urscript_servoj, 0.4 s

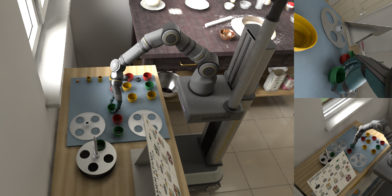R joints 14 47 7 89 51 53 -158, 545 54 42, 40 11 -91, -27 96 0, 48, tips 13 8 105, 18 69 105, 3 69 106. Torso joints 561. Base. Camera 581 995 1095, -15 -68 -72, -99 14 8
servoj([0.2370, 0.8190, 0.1195, 1.5525, 0.8826, 0.9320, -2.7495])
rq_move(103)
set_thumb([0.013, 0.008, 0.105])
set_index([0.018, 0.069, 0.105])
set_middle([0.003, 0.069, 0.106])
set_torso([0.561])
set_base([0.000, 0.000, 0.0000])

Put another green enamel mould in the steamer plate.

servoj([0.2378, 0.8197, 0.1204, 1.5533, 0.8826, 0.9305, -2.7505])
rq_move(154)
set_thumb([0.013, 0.018, 0.104])
set_index([0.017, 0.062, 0.105])
set_middle([0.003, 0.065, 0.105])
